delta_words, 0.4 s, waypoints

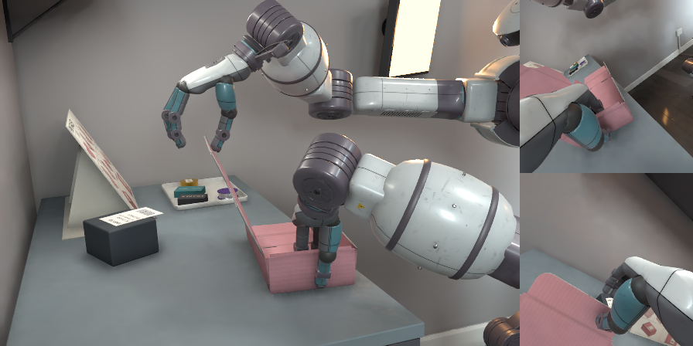R -124 171 1056, -20 98 -2, -97 -20 -14, 46, tips 21 24 153, 30 90 154, 6 91 155. L 80 400 922, -1 100 4, 21 5 -98, 3, tips 21 -50 151, 29 -72 153, 6 -75 153. Base. Camera 1283, -1 22 97, 100 5 0

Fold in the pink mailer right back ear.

R right 57 up 17 away 6 tipaway 0 close 1t500502500m500500500 L down 3 tipaway 0 close 3t503479491i500516494m500508497 B500500500
